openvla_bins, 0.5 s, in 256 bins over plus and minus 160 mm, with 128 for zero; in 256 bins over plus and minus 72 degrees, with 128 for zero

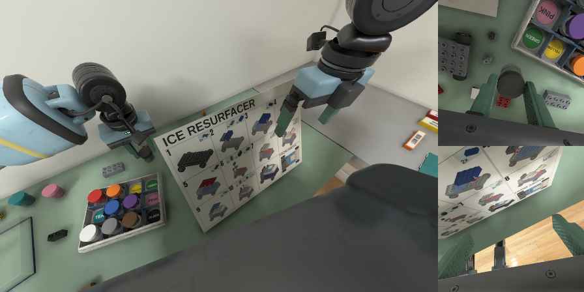R 189 -49 328, 0 60 80, 95 -26 19, 110. L -226 15 442, -1 60 80, -85 41 -32, 37. Base. Camera 477, 0 -60 -80

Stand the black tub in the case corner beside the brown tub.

128 128 128 128 128 128 255 128 128 128 128 128 128 74 118 141 131
